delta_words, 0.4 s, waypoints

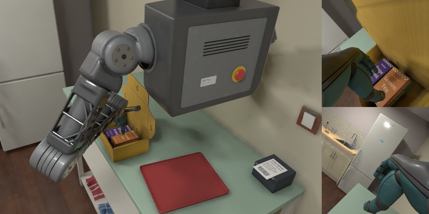R -155 444 1082, -37 88 30, -61 -48 64, 66, tips 16 6 124, 21 87 125, 4 87 125, -13 87 122. L -137 751 1009, 8 100 4, 23 2 -97, 46, tips 15 -15 125, 21 -76 126, 4 -76 126, -13 -78 122. Base. Camera 865, 2 53 85, 100 -5 0

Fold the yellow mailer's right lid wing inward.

R right 0 open 1t500500500i500500500m500500500r500500500 L left 12 up 2 near 10 cw 18 tipleft 1 close 5t500497500i500504499m500502500r500503500 B500500500
